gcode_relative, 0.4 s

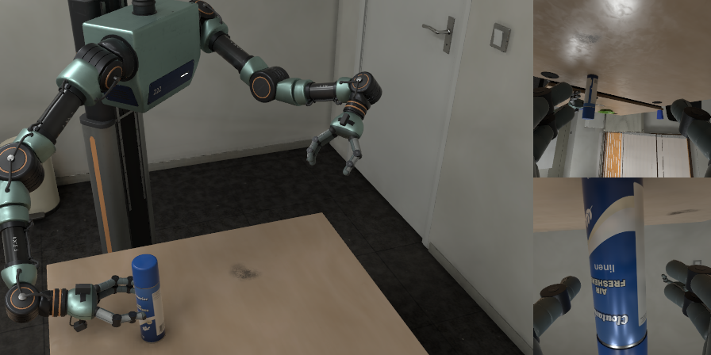R 392 -570 834, 74 64 -20, -65 76 0, 76, tips 0 -47 146, 12 47 147, -12 47 147. L 636 -46 984, -12 -76 -64, 99 -15 0, 88, tips 0 53 146, 12 -52 147, -12 -52 147. Camera 1082 -1342 1748, -37 77 -51, 90 44 1

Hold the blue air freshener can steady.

T1 G91 G1 X12.4 Y11.2 Z-3.3 A0.0 B0.0 C0.0 S66.8
T1 M100 (thumb) 0.0 2.4 0.0
T1 M100 (index) 0.0 -5.2 0.0
T1 M100 (middle) 0.0 -5.3 0.0
T2 G91 G1 X0.0 Y0.0 Z0.0 A0.0 B0.0 C0.0 S88.4
